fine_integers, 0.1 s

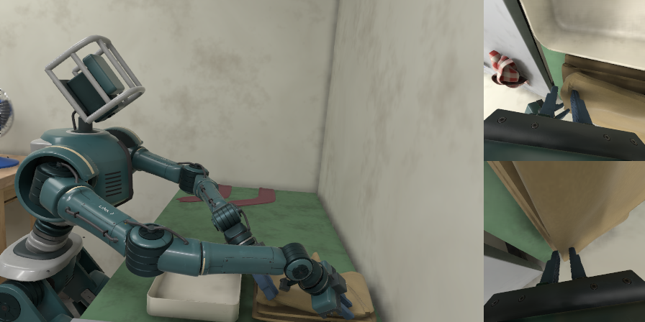R 747 -275 56, 68 30 -67, 4 90 43, 19. L 571 -247 69, 58 -38 -72, 29 92 -25, 26. Base. Camera 474 -1087 551, 1 98 -20, 100 1 7
74678,-27532,5551,2536,23508,5199,1896,57107,-24706,6889,2440,24126,-4482,2562,0,0,0

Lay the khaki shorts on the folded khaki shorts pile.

74703,-27655,5500,2427,23573,4880,3697,57140,-24668,6867,2416,24152,-4469,4118,8,-13,2
